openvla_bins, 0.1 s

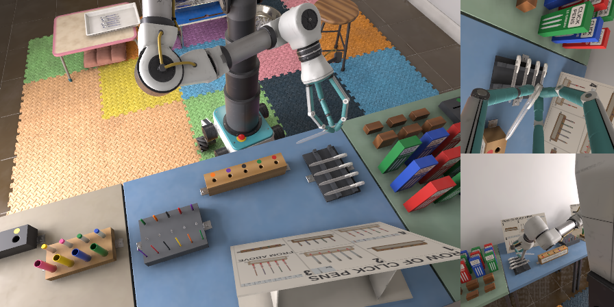R 289 -72 801, 41 85 34, -8 40 -91, 6, tips 0 -11 200, 4 6 197, -6 6 198. Camera 1556, -4 -54 -84

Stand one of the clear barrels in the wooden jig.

116 129 122 127 142 125 0 128 128 128 128 128 128 128 128 128
